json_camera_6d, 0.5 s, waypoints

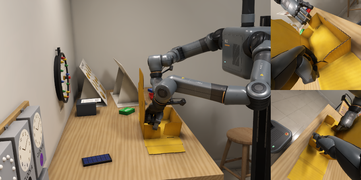R 135 67 1610, 3 84 54, 8 53 -84, 0, tips 66 95 79, 27 81 105, 6 83 110, -16 79 106. L 79 180 1337, -19 98 5, 24 10 -97, 0, tips 17 -37 106, 24 -52 108, 6 -45 63, -14 -43 57. Base. Camera 1331, -5 -97 -23
{"right": {"position": [0.135, 0.067, 1.610], "rotation": [0.996, -0.065, 0.054, 0.081, 0.535, -0.841], "gripper": 0.000, "thumb": [0.066, 0.095, 0.079], "index": [0.027, 0.081, 0.105], "middle": [0.006, 0.083, 0.110], "ring": [-0.016, 0.079, 0.106]}, "left": {"position": [0.079, 0.180, 1.337], "rotation": [0.953, 0.167, 0.254, 0.241, 0.095, -0.966], "gripper": 0.000, "thumb": [0.017, -0.037, 0.106], "index": [0.024, -0.052, 0.108], "middle": [0.006, -0.045, 0.063], "ring": [-0.014, -0.043, 0.057]}, "base": [0.000, 0.000, 0.000]}

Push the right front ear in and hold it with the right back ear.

{"right": {"position": [0.103, 0.101, 1.613], "rotation": [0.997, -0.061, 0.057, 0.081, 0.541, -0.837], "gripper": 0.000, "thumb": [0.066, 0.095, 0.079], "index": [0.028, 0.082, 0.106], "middle": [0.006, 0.085, 0.111], "ring": [-0.016, 0.079, 0.106]}, "left": {"position": [0.081, 0.188, 1.339], "rotation": [0.956, 0.158, 0.246, 0.235, 0.084, -0.968], "gripper": 0.000, "thumb": [0.021, -0.059, 0.093], "index": [0.022, -0.032, 0.092], "middle": [0.006, -0.045, 0.063], "ring": [-0.013, -0.043, 0.057]}, "base": [0.000, 0.000, 0.000]}
